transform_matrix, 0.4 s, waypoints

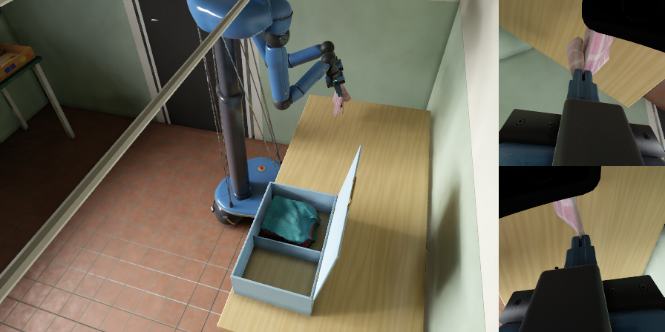R 462 -171 225, 33 -13 -94, 86 -37 35, 2. L 514 -54 224, 32 -13 -94, -86 37 -35, 2. Base. Camera -509 -1739 1469, 18 69 -70, 95 -32 -7
right matrix: 0.394 0.859 0.329 0.462 0.919 -0.373 -0.127 -0.171 0.014 0.352 -0.936 0.225; gripper: 0.002
left matrix: -0.389 -0.862 0.324 0.514 -0.921 0.368 -0.125 -0.054 -0.011 -0.348 -0.938 0.224; gripper: 0.002
base: 0.000 0.000 0.000

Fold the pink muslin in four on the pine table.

right matrix: 0.196 0.878 0.436 0.501 0.981 -0.179 -0.080 -0.166 0.008 0.444 -0.896 0.265
left matrix: -0.201 -0.879 0.433 0.526 -0.980 0.183 -0.084 -0.040 -0.005 -0.441 -0.897 0.264; gripper: 0.000
